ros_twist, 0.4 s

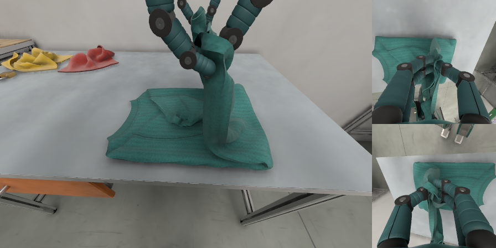R 317 73 354, 8 -21 -97, -39 89 -23, 0, tips 0 -9 145, 12 4 146, -12 5 146. L 525 160 359, 9 -22 -97, 39 -89 24, 0, tips 0 12 146, 12 -6 146, -12 -6 146. Base. Head 26 46. Camera 181 35 397, 63 30 -72, 43 -90 0

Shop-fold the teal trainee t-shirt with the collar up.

right_twist: {linear: {x: -0.037, y: 0.085, z: -0.080}, angular: {x: -0.08, y: -0.03, z: 0.00}}
right_gripper: {position: 0.000}
right_thumb: {thumb_x: 0.000, thumb_y: 0.000, thumb_z: 0.000}
right_index: {index_x: 0.000, index_y: 0.000, index_z: 0.000}
right_middle: {middle_x: 0.000, middle_y: 0.000, middle_z: 0.000}
left_twist: {linear: {x: -0.034, y: 0.086, z: -0.080}, angular: {x: -0.09, y: -0.04, z: 0.00}}
left_gripper: {position: 0.000}
left_thumb: {thumb_x: 0.000, thumb_y: 0.000, thumb_z: 0.000}
left_index: {index_x: 0.000, index_y: 0.000, index_z: 0.000}
left_middle: {middle_x: 0.000, middle_y: 0.000, middle_z: 0.000}
cmd_vel: {linear: {x: 0.000, y: 0.000}, angular: {z: 0.000}}
head: {pan: 0.00, tilt: 0.00}
